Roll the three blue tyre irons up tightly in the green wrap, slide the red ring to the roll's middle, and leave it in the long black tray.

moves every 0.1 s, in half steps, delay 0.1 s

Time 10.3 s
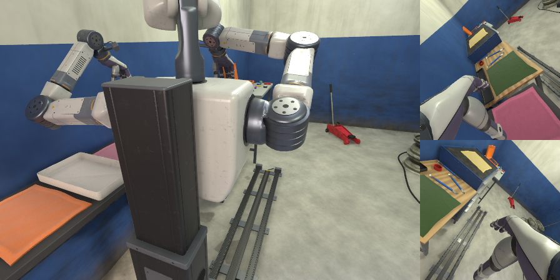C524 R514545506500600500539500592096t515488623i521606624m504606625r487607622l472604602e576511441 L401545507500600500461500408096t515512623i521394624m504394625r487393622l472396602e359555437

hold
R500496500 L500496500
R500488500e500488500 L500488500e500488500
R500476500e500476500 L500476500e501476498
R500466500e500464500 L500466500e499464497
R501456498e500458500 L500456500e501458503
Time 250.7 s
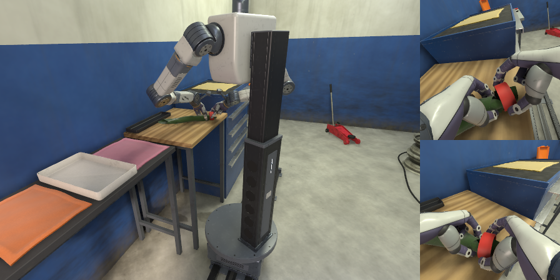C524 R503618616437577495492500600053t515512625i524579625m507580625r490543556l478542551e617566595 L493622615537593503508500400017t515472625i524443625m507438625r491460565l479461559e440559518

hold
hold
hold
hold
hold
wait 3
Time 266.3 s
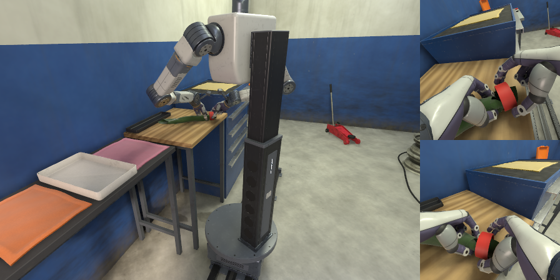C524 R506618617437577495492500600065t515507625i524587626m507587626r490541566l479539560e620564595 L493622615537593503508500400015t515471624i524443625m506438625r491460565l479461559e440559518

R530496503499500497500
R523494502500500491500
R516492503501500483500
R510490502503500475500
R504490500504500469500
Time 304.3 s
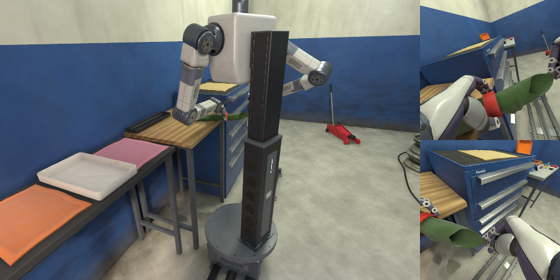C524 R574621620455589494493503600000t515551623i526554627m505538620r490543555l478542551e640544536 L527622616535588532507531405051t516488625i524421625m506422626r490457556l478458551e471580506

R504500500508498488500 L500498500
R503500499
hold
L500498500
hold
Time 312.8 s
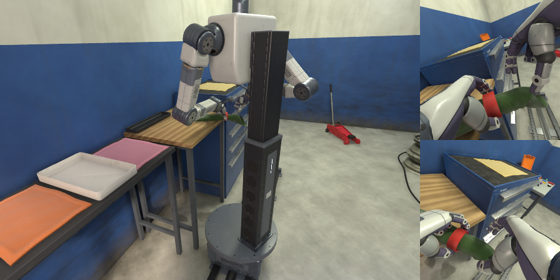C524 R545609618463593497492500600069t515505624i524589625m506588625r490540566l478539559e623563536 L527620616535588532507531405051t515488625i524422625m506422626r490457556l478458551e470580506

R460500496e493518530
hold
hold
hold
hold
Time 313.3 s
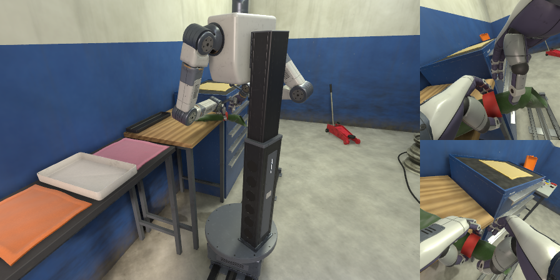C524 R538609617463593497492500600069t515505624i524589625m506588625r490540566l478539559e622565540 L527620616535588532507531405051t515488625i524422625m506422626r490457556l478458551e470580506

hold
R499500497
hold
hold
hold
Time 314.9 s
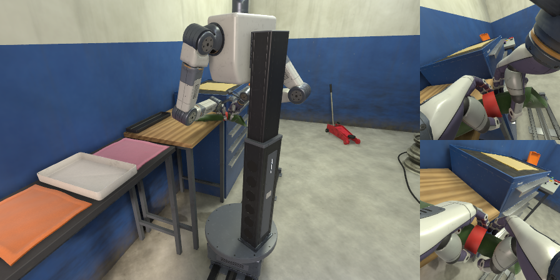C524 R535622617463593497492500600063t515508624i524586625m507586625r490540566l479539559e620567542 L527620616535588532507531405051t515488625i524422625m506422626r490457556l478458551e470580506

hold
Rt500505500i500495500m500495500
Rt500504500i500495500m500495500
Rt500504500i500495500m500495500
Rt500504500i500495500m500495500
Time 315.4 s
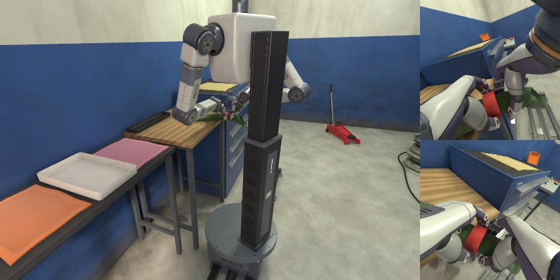C524 R535622617463593497492500600047t515515624i524578625m506577625r490540566l479539559e620567542 L527620616535588532507531405051t515488625i524422625m506422626r490457556l478458551e470580506

Rt500504500i500495500m500495500
Rt500504500i500495500m500495500
Rt500504500i500495500m500495500
Rt499504500i500495500m500495500
Rt499504500i500494500m500495500
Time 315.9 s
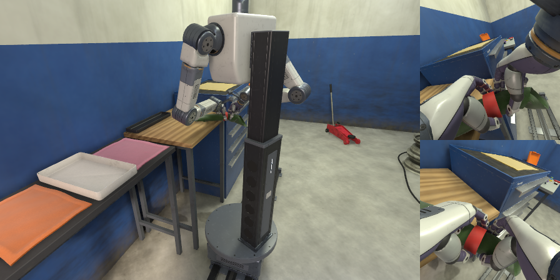C524 R535622617463593497492500600038t515519625i524574626m506571625r490540566l479539559e620567542 L527620616535588532507531405051t515489625i524422625m506422626r490457556l478458551e470580506

Rt500505500i500494500m500495500
Rt500506500i500494500m500494500
Ri500493499m500494499
Rt500502499i500497499m500493499
Rt500507499i499495499m500496498
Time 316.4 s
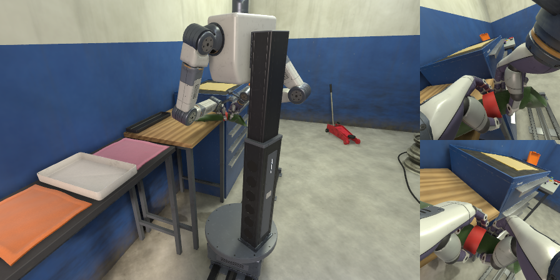C524 R535622617463593497492500600034t515520625i524570626m506568626r490540566l479539559e620567542 L527620616535588532507531405051t514489625i524423625m506423626r490457556l478458551e470580506

Rt501515497i499491498m500492497r500500498l500500498 Lt504463491
Rt502523494i499488497m500489495r500500497l500500497
Rt502524494i499489497m499488496r500500497
Rt501517496i499493498m499491497r500500497l501500497
Rt500512498i499496499m499494498r500500497
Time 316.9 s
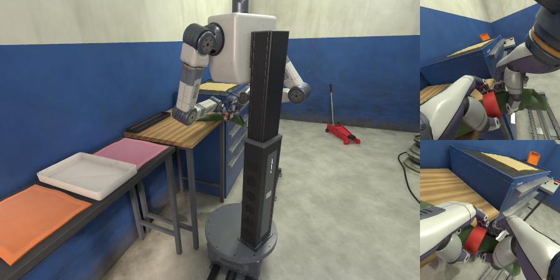C524 R535622617463593497492500600030t516522625i524567625m506567626r490540563l479539556e620567542 L527620616535588532507531405051t515489625i524422625m506423626r490457556l478458551e470580506

Rr500500497l501501498
Rr500500497l500500498
Ri500495499m500493498l500500498
Rt500515497i500494499m500492497r500501497l500500498
Rt501517496i499493498m500491497l500501498
Rt500512498i499495499m500493498
Rt500514497m499492497r499501499l500501499
Rt500516496i499493498m499491497l500501499
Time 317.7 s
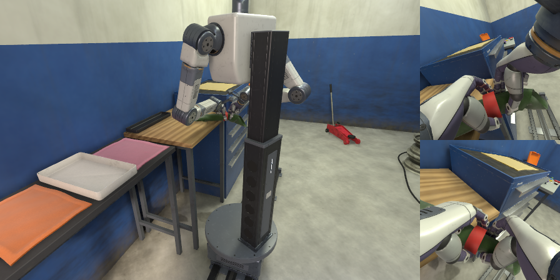C524 R535622617463593497492500600031t516522625i524567625m506567626r490541557l478541551e620567542 L527620616535588532507531405051t515489625i524422625m506423626r490457556l478458551e471580506

Rt501518496i499492498r500501499
Rt501520495i499491498m500489496r500502499l500501500
Rt501522495i499490498l500501500
Rt501523494i499490497m499488495
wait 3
Rm500488496
R506500501
R515500501
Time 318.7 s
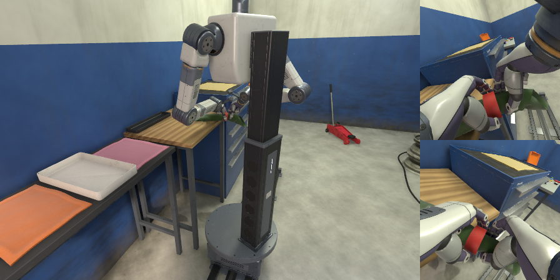C524 R535621617463593497492500600030t516522625i524567625m506567626r490543556l478542551e621567542 L527620616535588532507531405051t515489625i524422625m506423626r490457556l478458551e471580506

R523498502
R526498501
R528498502
R526498501
R521498503
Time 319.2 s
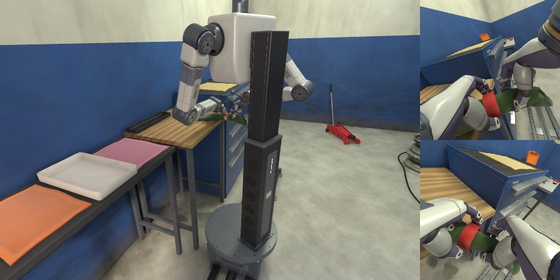C524 R541621617463593497492500600030t516522625i524567625m507567626r490543556l478542551e626563542 L527620616535588532507531405051t516489625i524422625m506422626r490457556l478458551e471580506

R511498501
hold
hold
Rt500513496i499495499m499492497
R500500500t500500501i500499501m500498500 Lt503463491i498517497
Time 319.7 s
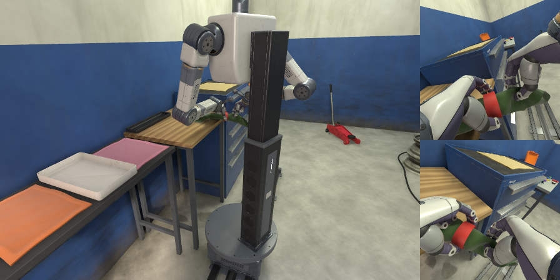C524 R543621617463593497492500600002t517541620i523558623m506557622r490543556l478542551e627562542 L526621616535588532507531405051t515489625i524422625m506423626r490457556l478458551e470580506

Rt499495502i500501501m500500501
Rt499496502i500500501m500499501
Rt499499501i500499501
Ri500498500m500498500
Rt500503500i500498500m500497500
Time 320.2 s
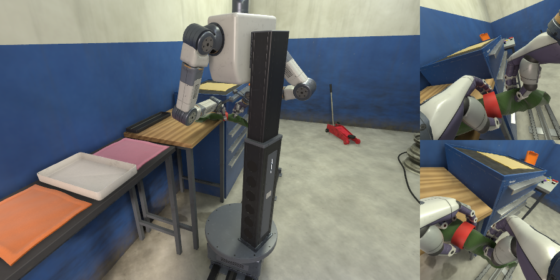C524 R543621618463593497492500600005t516538623i523558625m506557624r490543556l478542551e627562542 L527621616535588532507531405051t514489625i524423625m506423626r490457556l478458551e471580506

Ri500498499
Rt500503499m500496499
Rt500504499i500497500
hold
hold
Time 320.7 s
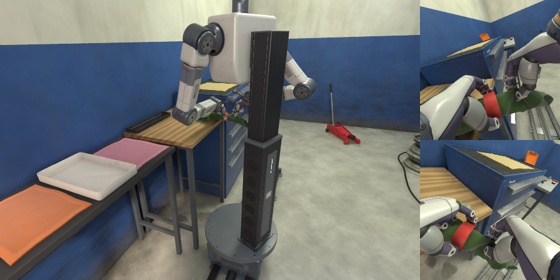C524 R543621618463593497492500600002t516539623i523556624m506555624r490543556l478542551e627562542 L527621616535588532507531405051t514489625i523423625m506423626r490457556l478458551e471580506

Ri500498499m500496499
Rt500504499i500498499
hold
hold
Rm499496499
Ri500498500
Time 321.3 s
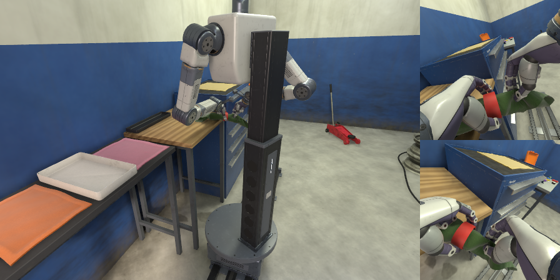C524 R543621618463593497492500600001t516539623i523555624m507555625r490543556l478542551e627562542 L527621616535588532507531405051t514489625i523423625m506423626r490457556l478458551e471580506

Rt500505499
Ri499497499m500496498
hold
Rt500506498m500495498
Ri500497499
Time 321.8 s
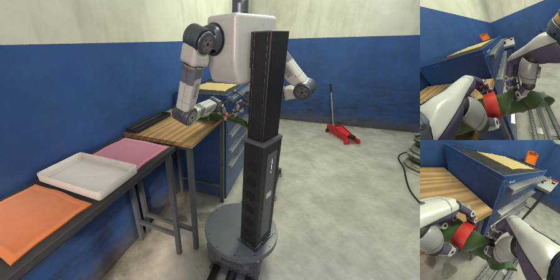C524 R543621618463593497492500600000t516539623i523555625m506554625r490543556l478542551e627562542 L527621616535588532507531405051t514489625i523423625m506423626r490457556l478458551e471580506

hold
hold
hold
hold
hold
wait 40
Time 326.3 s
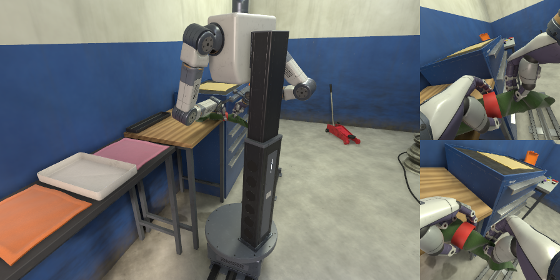C524 R543621618463593497492500600000t516539623i524554625m507554625r490543556l478542551e627562542 L527621616535588532507531405051t514489625i523423625m506423626r490457556l478458551e471580506

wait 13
R496486498 L495482497
R492472498502500501500 L490468498
R486464498 L483458499500498500500
R479464497503498499500 L479458497
R470462499504496500500e490514511 L470458497501496498500
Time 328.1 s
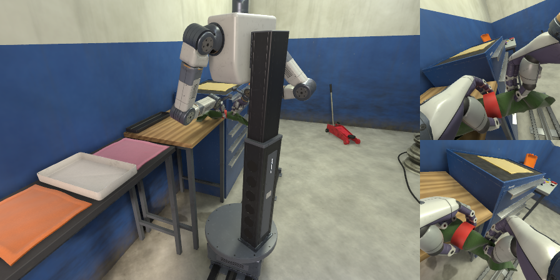C524 R540614617463593498491499600000t516539623i524554625m507554625r490543556l478542551e626563542 L524614616534588532508531405051t514489625i523423625m506423626r490457556l478458551e467579506

R461462499e483520517 L460458496501496498500
R456462499502496501500e477524520 L453456496500494500500
R454462498502494501500 L453456496502494501500
R454462498503494499500t500507498i499496499 L456458495500494500500e463486494
R453462500502494501500t500506498i499497499 L453460496500494500500
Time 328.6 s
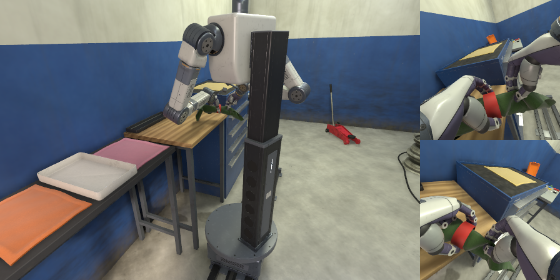C524 R528603617463593499487496599000t516539623i523554625m507553625r490543556l478542551e620569547 L512603615533588534513532406051t514489625i523423625m506423626r490457556l478458551e459576504

R451466501504494502500 L453462498501494498500
R449472505504492502500 L449468500501494498500
R440478509503488499500 L441472503502490501500
R430482518502484501500 L430476507502484501500
R422486525502480501500 L424482511500480500500
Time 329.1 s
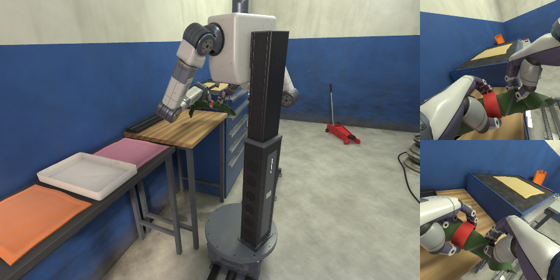C524 R514597619462593498478493597000t516539623i523554625m507553625r490543556l478542551e608577557 L498597616530588538521533408051t514489625i523423625m506423626r490457556l478458551e452573501

R418492528502478501500t500507498i500496499m499495498 L421488514500478500500
R416494529504478502500t500509497i499495499 L420492515500478500500e486492493
R417496527504480502500t500507498i499496499 L421492514503480499500e484492497
R415496526504480502500t500510497i499495498m500494497 L418490514503480499500e486492498
R415496526502480501500t500512496i499494498m500493497 L420490515500478500500e491494500
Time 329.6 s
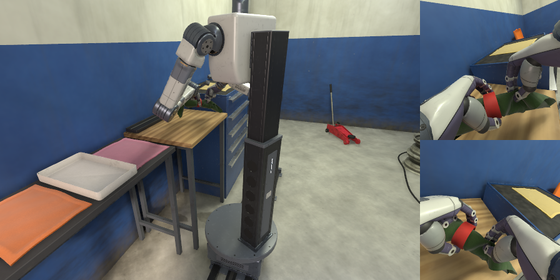C524 R492596626463593493460491591000t516539624i523554625m506553625r490543556l478542551e591582575 L477595620522588543537533413051t514489625i523423626m505423626r490457556l478458551e449572499

R414494528501480503500t501514495i499493497m499492496 L420490515500478500500
R414496528503480504500t501516494i498492497m499491496 L423492514502478501500
R414496528503480504500t501518493i498491496m499490495 L421490514502478501500
R416496524502480501500 L423490514500480500500
R415494526504478502500 L423490514502480501500
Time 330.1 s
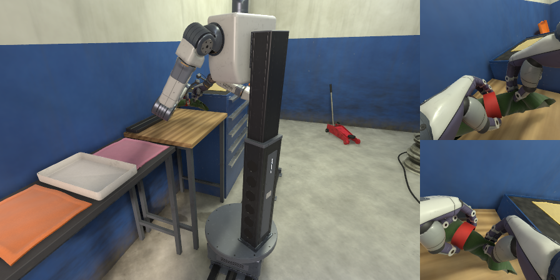C524 R467594634464592487442489581000t517540624i524553625m506552625r490543556l478542551e574581590 L454594625513588547555533423051t514489625i523423626m505423626r490457556l478458551e448571501

R413496525503478504500 L421490514502478501500
R412496527503480504500 L421490514502478501500e491490515
R418496523501482503500e441468554 L425490513500480500500
R447496515501488503500e466476544 L452492508500488500500
L484494501
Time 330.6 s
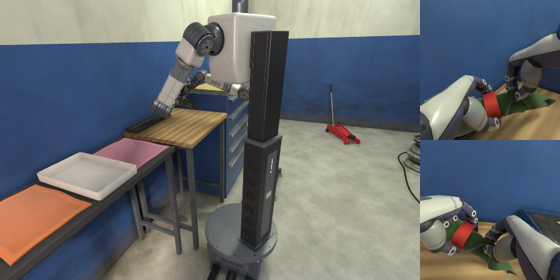C524 R448593640465592483431487571000t517540624i524553625m506552625r490543556l478542551e558574604 L436593628505587548565534432051t514489625i523423626m505423626r490457556l478458551e446569505

R501500498
Rt500512496i498494498m499493497
Rt499507498i499496499m500496498
hold
Rm500495498
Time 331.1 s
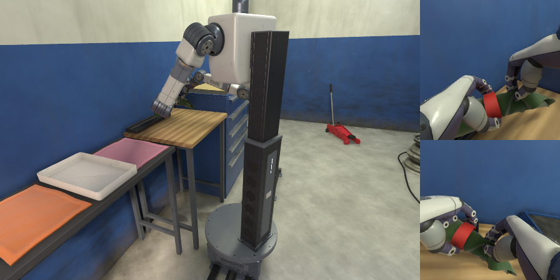C524 R448593639464592483431486571000t517539624i524554625m507552625r490543556l478542551e558574604 L437593628505587548565534432051t514489625i523423626m505423626r490457556l478458551e446569505

hold
hold
Rt499508497
hold
hold
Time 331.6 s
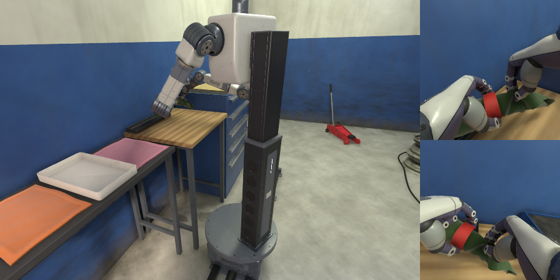C524 R448593639464592483431486571000t517539624i524553625m507552626r490543556l478542551e559574604 L437593628505587548565534432051t514489625i523423626m505423626r490457556l478458551e446569505

hold
hold
L501494498
hold
hold
hold
hold
hold
L501494498
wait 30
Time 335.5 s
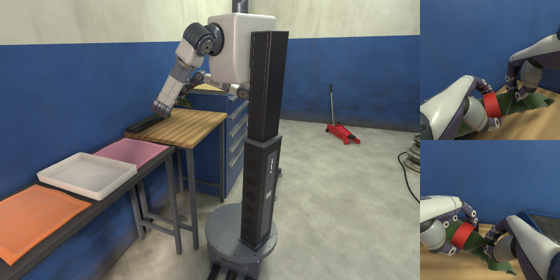C524 R448593639464592483431486571000t517539624i524553625m507552626r490543556l478542551e559574604 L437593628505587548565534432051t514489625i523423626m505423626r490457556l478458551e446569505

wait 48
B500499501
B500498503
B501497506
B502497509
B502495511
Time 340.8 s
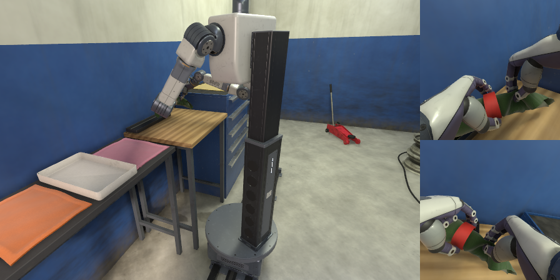C524 R447593639464592483430486570000t517539624i524553625m507552626r490543556l478542551e558574605 L436593628504587548566534433051t514489625i523423626m505423626r490457556l478458551e446569505

B502494513
B503494514
B503493515
B502492516
B503492517
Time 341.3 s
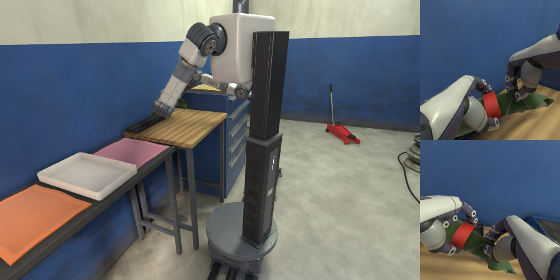C524 R442593637466592481426486566000t517539624i524553625m507552626r490543556l478542551e554574609 L431593625502587549570534437051t514489625i523423626m505423626r490457556l478458551e449569503

B503492517
B502492517
B502493516
B503493515
B502493514
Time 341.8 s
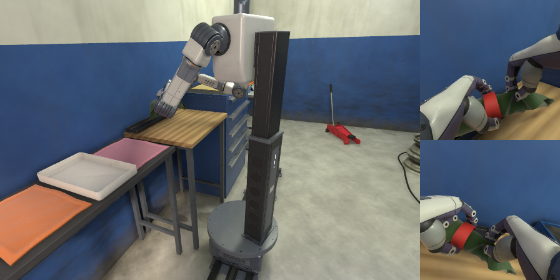C524 R436593634467592479422486561000t517539624i524553625m507552626r490543556l478542551e550574613 L426593621498587549574534442051t514489625i523423626m505423626r490457556l478458551e451569501

B501494513
B501495511
B501496508
B501497505
B501499503
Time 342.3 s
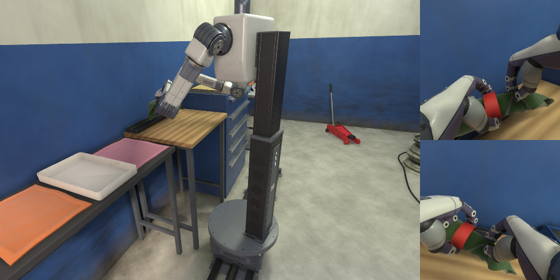C524 R433593633467592478420486559000t517539624i524553625m507552626r490543556l478542551e548574615 L424593620497587549576534444051t514489625i523423626m505423626r490457556l478458551e453569500

hold
B500499502
B500498504
B501496507
B501495509
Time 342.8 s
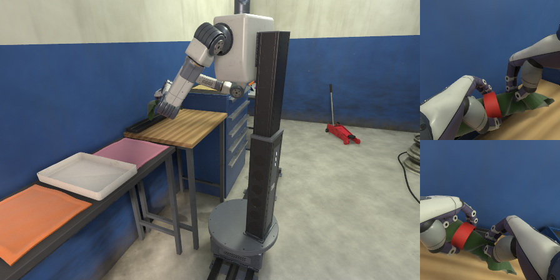C524 R432593632468592477419486557000t517539624i524553625m507552626r490543556l478542551e547574616 L423593618496587549576534445051t514489625i523423626m505423626r490457556l478458551e454569499

B501494511
B501494513
B502493515
B502493516
B501492517
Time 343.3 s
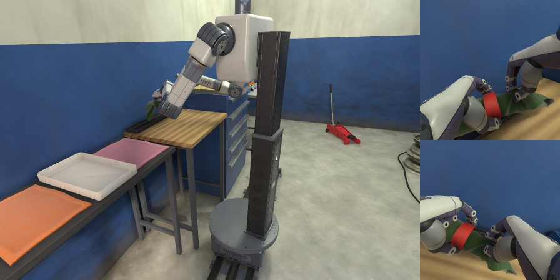C524 R428593629469592475416486553000t517539624i524553625m507552626r490543556l478542551e544574619 L419593615494587548579534449051t514489625i523423626m505423626r490457556l478458551e457569498

B501492517
B502491517
B501491517
B501492517
B501493516
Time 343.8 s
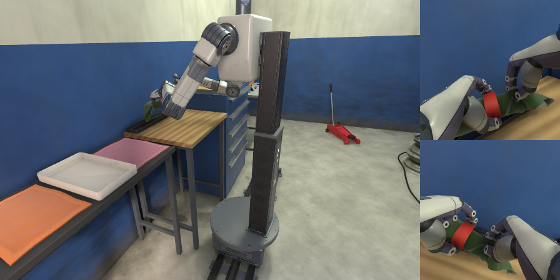C524 R424593625471592474414486548000t517539624i524553625m507552626r490543556l478542551e540574623 L416593611491587548582534454051t514489625i523423626m505423626r490457556l478458551e461569496

B500493515
B501493513
B501494511
B500496509
B500497507
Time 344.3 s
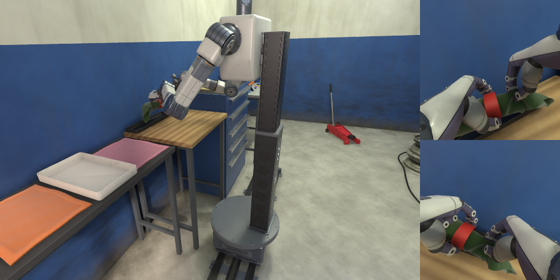C524 R421594622472592472411486544000t517539624i524553625m507552626r490543556l478542551e537574625 L414593608489587547584534458051t514489625i523423626m505423626r490457556l478458551e464569495

B500498505
hold
B500497507
B501491517
B501487525
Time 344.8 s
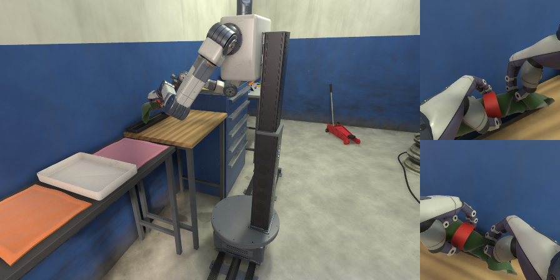C524 R419593619473592471410486541000t517539624i524553625m507552626r490543556l478542551e535574626 L412593604487587547586534461051t514489625i523423626m505423626r490457556l478458551e466569494

B500490521
hold
hold
hold
hold
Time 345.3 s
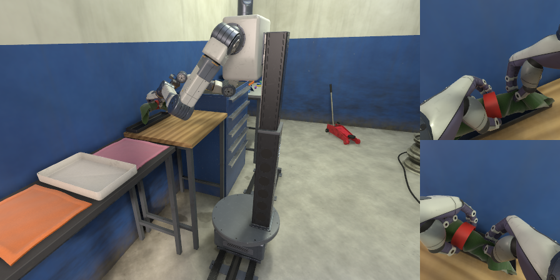C524 R418593617474592471409486538000t517539624i524553625m507552626r490543556l478542551e533574628 L411593602486587546587534463051t514489625i523423626m505423626r490457556l478458551e468569493

hold
hold
L503498499
L501498498
hold
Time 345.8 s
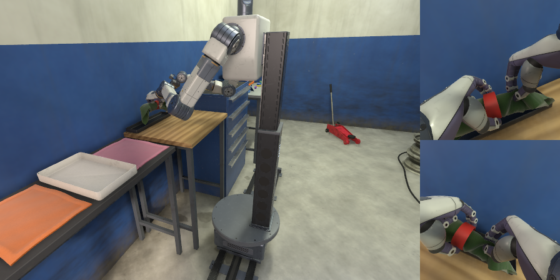C524 R418593617474592470409486538000t517539624i524553625m507552626r490543556l478542551e533574628 L411594602486587546587534463051t514489625i523423626m505423626r490457556l478458551e468569493

hold
hold
hold
hold
hold
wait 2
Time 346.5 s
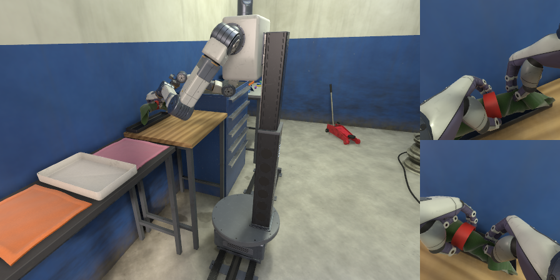C524 R418593617474592470409486538000t517539624i524553625m507552626r490543556l478542551e533574628 L411594602486587546587534463051t514489625i523423626m505423626r490457556l478458551e468569493

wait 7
R492492516 L493490514
R485486533501500503500 L486484531
R479486541t499509497i499495498 L479482541
R475492539501498503500 L473486538500498500500
R470496535503498504500 L469492532
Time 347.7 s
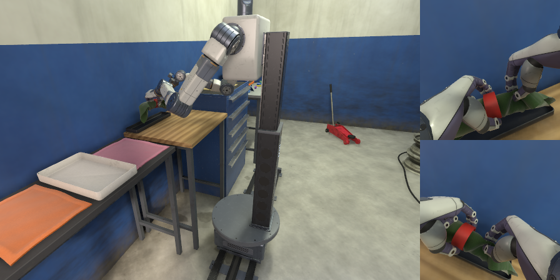C524 R413591624473592471409485538000t517539624i524553625m507552626r490543556l478542551e530571631 L407592610486587546587534464051t514489625i523423626m505423626r490457556l478458551e466567501

R469502528503500504500 L470498526
R476510518 L474508517
R484520510501500503500 L482516509
R493528501500500504500 L491522500
R497530492 L497524492
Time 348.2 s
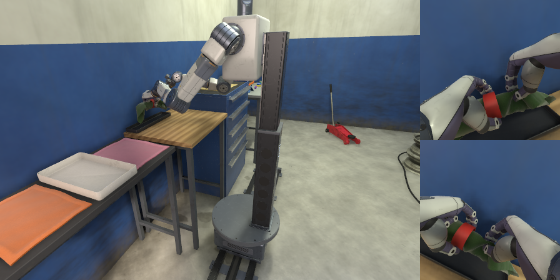C524 R407595629470591472409482537000t517539624i524553625m507552626r490543556l478542551e526569632 L401595614485587546587534464051t514489625i523423626m505423626r490457556l478458551e465565507

R494520480503500504500 L495518478
R488508468503500504500e495502491 L489506466
R486502460e493496501 L486498460
R486502460501500503500e491492505 L485496457500500500500
R485500462500500504500e488492501 L486496460
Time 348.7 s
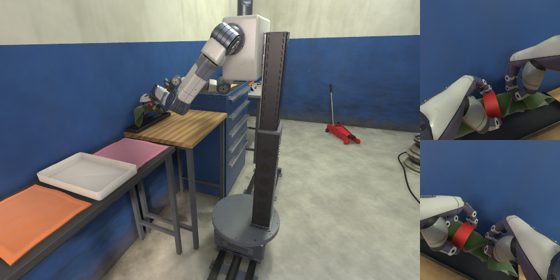C524 R404598621468591473409479537000t517539624i524553625m507552626r490543556l478542551e524569630 L398599606485587546587534464051t514489625i523423626m505423626r490457556l478458551e464565501

R488500464e490496493 L487496463
R493498477501500503500e493500492 L491496476
hold
L501494498
hold
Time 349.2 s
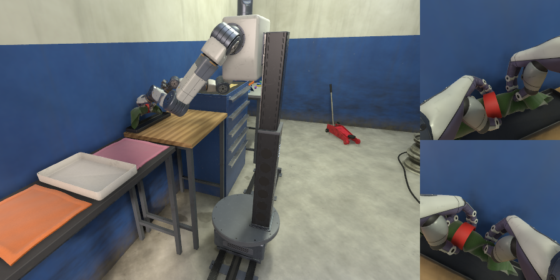C524 R402598616466590473410477537000t517539624i524553625m507552626r490543556l478542551e523569629 L396599601485587546587534464051t514489625i523423626m505423626r490457556l478458551e463565496

hold
hold
R501500498
hold
hold
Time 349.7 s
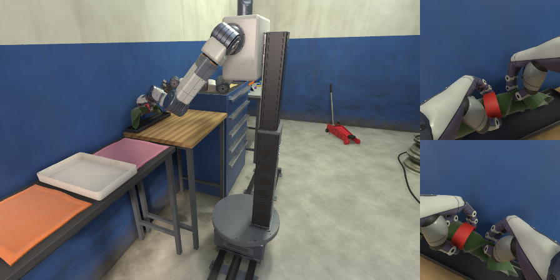C524 R402598616466590473410477537000t517539624i524553625m507552626r490543556l478542551e523569629 L396599601485587546587534464051t514489625i523423626m505423626r490457556l478458551e463565496

hold
hold
hold
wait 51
R506510510 L506508510
R510524520 L510522520
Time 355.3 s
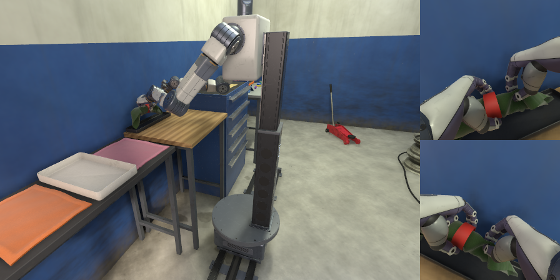C524 R402599617466590473410477537000t517539624i524553625m507552626r490543556l478542551e523569629 L396599602485587546587534464051t514489625i523423626m505423626r490457556l478458551e464565497

R512532526 L513530524e509506524
R510532525 L511526523
R508534517 L508528515
R506534510 L506530507
R505536504 L503532504
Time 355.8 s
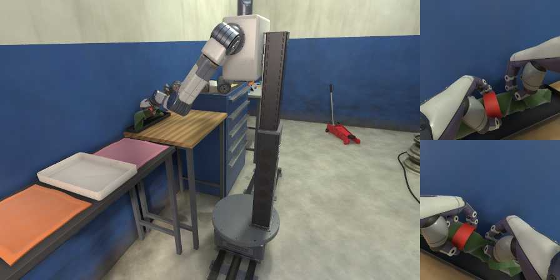C524 R405608622467590473410478537000t517539624i524553625m507552626r490543556l478542551e526570631 L398608607485587546587534464051t514489625i523423626m505423626r490457556l478458551e467567503

R505536504 L503530504
R503530504 L504526502
R504526502 L504522502
R503526499t499511497m499494497 L502518501
R503528499t500513496i498494498m499493496 L501516498
